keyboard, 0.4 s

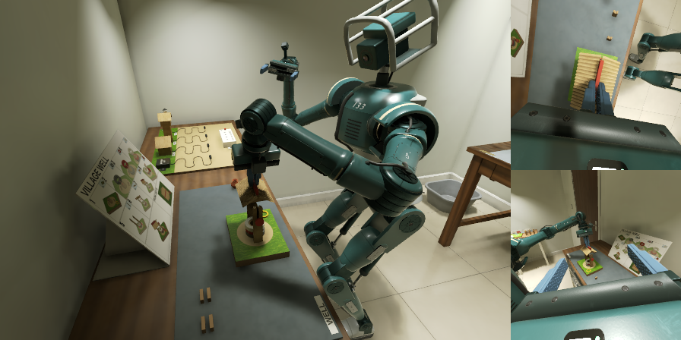R 80 161 1073, -33 7 -94, -93 -20 31, 110. L -13 362 609, -8 94 32, 97 0 23, 5. Base. Camera 1409, -1 48 88, 100 2 0

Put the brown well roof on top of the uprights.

L> f13 s2 k1 x5
